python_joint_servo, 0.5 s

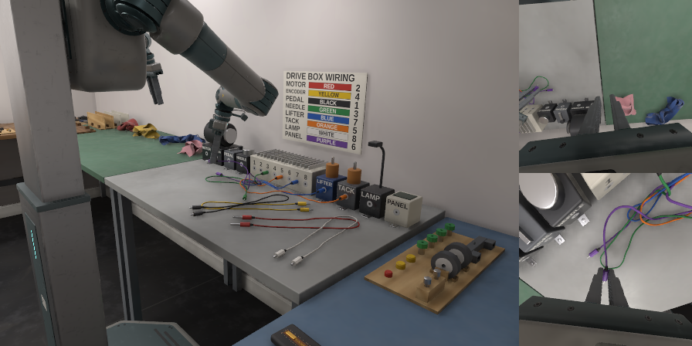R joints 57 -1 -82 75 -112 82 116, 510 161 82, -16 16 -97, -68 -74 -1, 13. L joints 111 89 -119 127 -104 74 -136, 455 495 292, 22 1 -97, -7 100 -1, 22. Torso joints 875. Base. Camera -339 -1077 460, 64 72 -28, 75 -66 0
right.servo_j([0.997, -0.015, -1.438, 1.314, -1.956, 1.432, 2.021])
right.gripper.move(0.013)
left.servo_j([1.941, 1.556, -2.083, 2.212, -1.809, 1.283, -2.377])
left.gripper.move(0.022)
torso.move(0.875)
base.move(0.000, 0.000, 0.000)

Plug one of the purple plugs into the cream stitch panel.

right.servo_j([1.096, 0.215, -1.535, 1.443, -1.804, 1.547, 1.136])
right.gripper.move(0.000)
left.servo_j([1.942, 1.558, -2.083, 2.211, -1.810, 1.284, -2.379])
